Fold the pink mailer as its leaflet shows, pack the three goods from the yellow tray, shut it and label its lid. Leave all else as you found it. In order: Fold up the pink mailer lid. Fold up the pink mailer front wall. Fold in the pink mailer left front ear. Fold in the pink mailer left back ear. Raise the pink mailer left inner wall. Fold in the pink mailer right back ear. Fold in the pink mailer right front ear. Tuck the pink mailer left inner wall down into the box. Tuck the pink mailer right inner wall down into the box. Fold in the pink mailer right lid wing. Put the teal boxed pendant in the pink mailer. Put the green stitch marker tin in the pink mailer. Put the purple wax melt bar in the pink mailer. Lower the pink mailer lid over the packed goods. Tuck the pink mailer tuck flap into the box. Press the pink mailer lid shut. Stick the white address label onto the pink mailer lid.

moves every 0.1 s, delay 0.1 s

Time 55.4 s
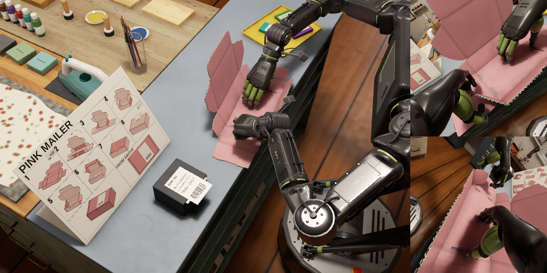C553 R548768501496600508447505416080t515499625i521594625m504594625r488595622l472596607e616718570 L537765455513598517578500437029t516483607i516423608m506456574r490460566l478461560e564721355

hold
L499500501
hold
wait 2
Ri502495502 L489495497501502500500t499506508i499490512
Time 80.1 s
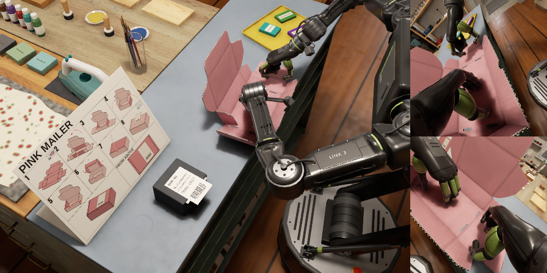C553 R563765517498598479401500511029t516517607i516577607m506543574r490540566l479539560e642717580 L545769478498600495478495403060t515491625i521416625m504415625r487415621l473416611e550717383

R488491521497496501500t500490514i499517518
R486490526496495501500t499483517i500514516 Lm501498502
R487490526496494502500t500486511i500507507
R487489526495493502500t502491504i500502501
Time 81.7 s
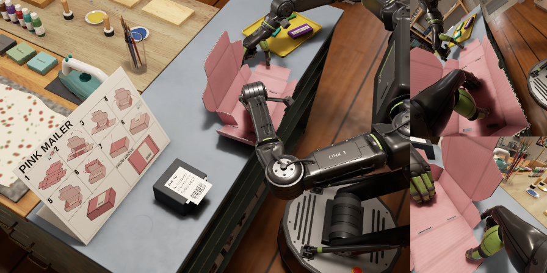C553 R548765538504594466401500487057t515498624i515595625m506543574r490540566l479539560e641713581 L545769479498600495478495403060t515491625i521416626m504416625r487415621l473416610e550717383

R514501483501510500500
R510501482502511500500
R508501482502511499500
R504501481503511499500 Li499492499
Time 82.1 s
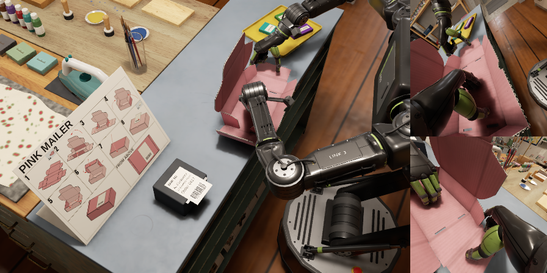C553 R555765530498595469400500505057t515498624i515596625m506543574r490540566l479539560e646713582 L545769479498600495478494403060t515491625i521416626m504416625r487415621l473416610e550717383

R500500480504512500500
R497500479503512500500i500499501 Li500491499
R495500479503511499500
R493501478504510499500 L501515496i500493500m500497502
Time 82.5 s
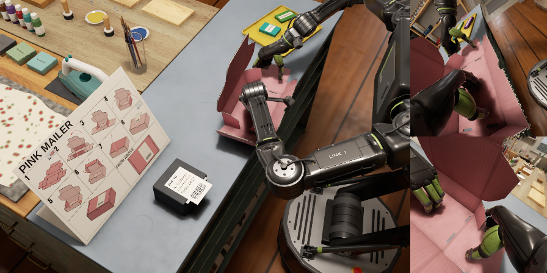C553 R555765522494596473403500522057t515498624i515596625m506543574r490540566l479539560e638718579 L545769479498600495478494403060t515491625i521415625m504416625r487415621l473416610e550717383

R491502477504509499500e468512487
R490502477504509498500i501500500e466511485
R489502476503508499500e466512481
R489504474502505499500e470512482 Li500495501
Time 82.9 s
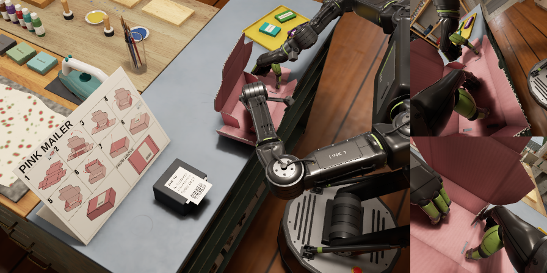C553 R552766513492598480407500537057t515498624i513595626m506543574r490540566l479539560e625723573 L545769479498600495478494403061t515491625i521414625m504416625r487415621l473416610e550717383

R489504476i502502500e475509484
R492503484 Lm500497503
R496502492i501502499 Li501496500
R498501497i501502499
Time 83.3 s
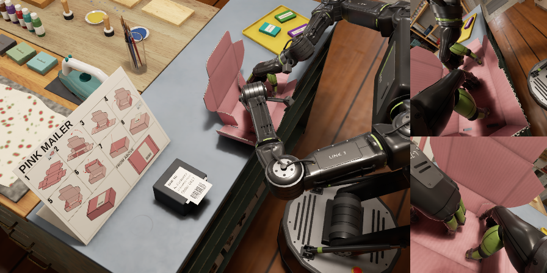C553 R548767504492598481408500539057t515498624i515595626m506543574r490540566l479539560e617726568 L545769478498600495478495403061t515491625i521414626m504415625r487415621l473415610e550717383

R500500501 Li501497500m500497502
R505498512
R510496524500499500500
R511496527498496500500i499501500 Li500497500
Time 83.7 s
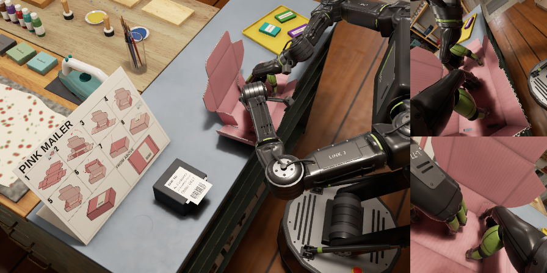C553 R549767507492598481408500539057t515498624i516596625m506543574r490540566l479539560e622724571 L545769479498600495478495403061t515491625i521414626m505416625r487415621l473415610e550717383

R510497525497492501500i499501500 Ll500501500
R509498523497491501500 Li500498500l499498499
R508497522497491501500 Lm499496502
R507496520i500499500 Ll499495498
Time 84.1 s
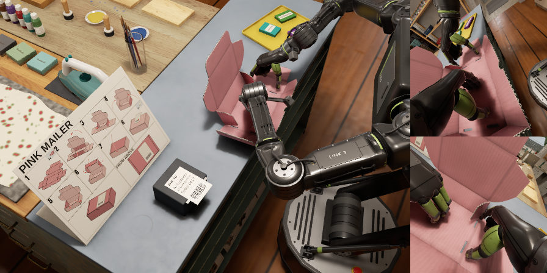C553 R554766518493597477404500529058t515498624i515597625m506543574r490540566l479539560e636719578 L545769479498600495478495403060t515491625i521415625m504416625r487415621l474418611e550717383

R507495517
R505496510 Li501498500
R502498505 Lm499495502
hold
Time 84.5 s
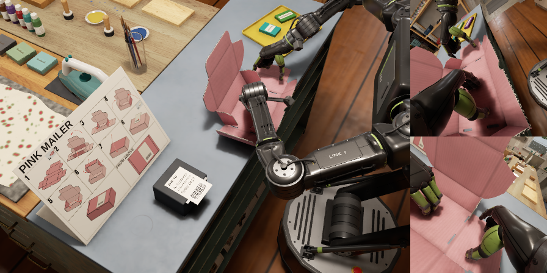C553 R557764524493597475403499526057t515498624i515596625m506543574r490540566l479539560e642716581 L545769479498600495478495403060t515491625i521415625m504416625r487415621l474417611e550717383

R499500501 Li501499500
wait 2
Li501499501m499494503
hold
R501498499500499500500
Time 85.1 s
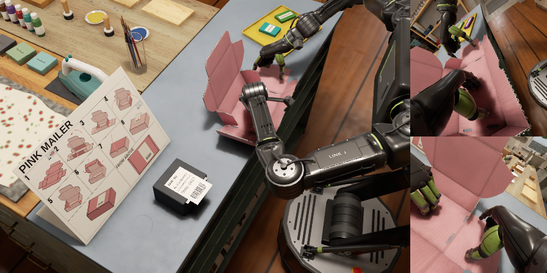C553 R557764524493597475403500526057t515498624i515596625m506543574r490540566l479539560e642716581 L545769479498600495478495403060t515491625i521415625m504417625r487415621l474417611e550717384

R505491496500497500500 Li501500501
R508483493500495501500
R511480491500493502500 Lm499493502
R513481489500493502500
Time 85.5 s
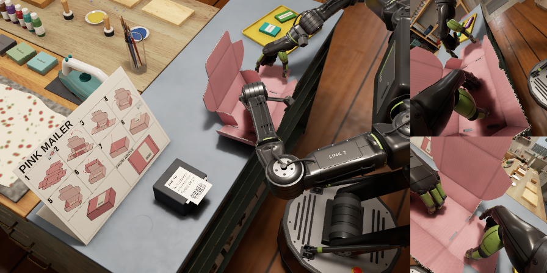C553 R559759522493597475402498521057t515498624i515596625m506543574r490540566l479539560e643714581 L545769479498600495478495403060t515491625i521415626m504417626r487415621l474417611e550717383

R516485488500493502500
R518490487500493502500
R520495487500494502500 Li502500500m499492502
R521499487500495502500e511493502
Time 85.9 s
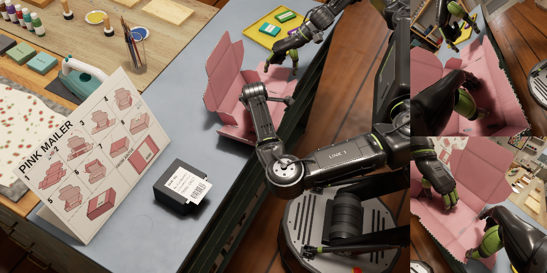C553 R567754517492597475401495510057t515498624i515596625m506543574r490540566l479539560e647711582 L545769479498600495478495403060t515491625i521415626m504416625r487415621l474417611e550717383

R520503487500495502500e511495502
R517508488500495502500 Li501501500m498492502
R510516492499497501500
R503520496
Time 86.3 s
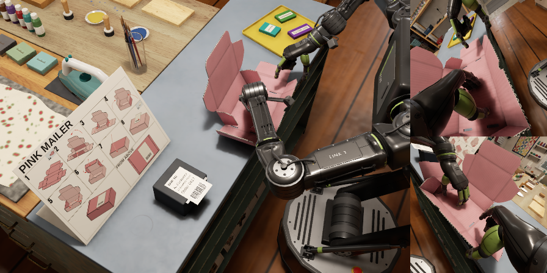C553 R575757511491596474400491503057t515498624i515596625m506543574r490540566l479539560e653711583 L545769479498600495478495403060t515491625i521415625m504416625r487415621l474417611e550717383

R494516501500499500500 Lm498492502
R488509504500500500500 Li502502500
R486499507500504502500 Lm498491502
R486491510501509504500
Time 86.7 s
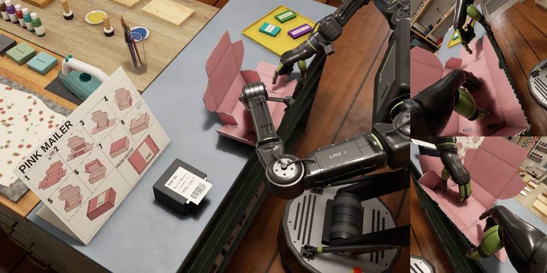C553 R572762512490596474400491503057t515498624i515596625m506543574r490540566l479539560e652713582 L545769479498600495478495403060t515491625i521415625m504416625r487415621l474417611e550717383

R485489510501510504500
R484492510500510503500
R481499511500512498500t500501500
R479506511499513493500 Li501503501
